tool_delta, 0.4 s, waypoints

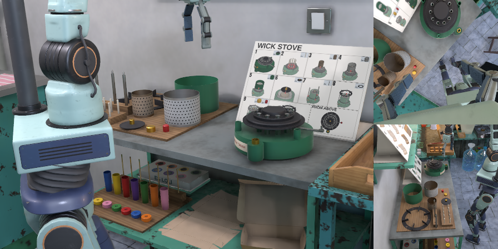R 19 227 1414, 0 100 0, 32 0 -95, 138. Base. Camera 1408, -2 31 95, 100 5 0

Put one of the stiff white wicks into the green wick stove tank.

R466425530500500488441 B500500500
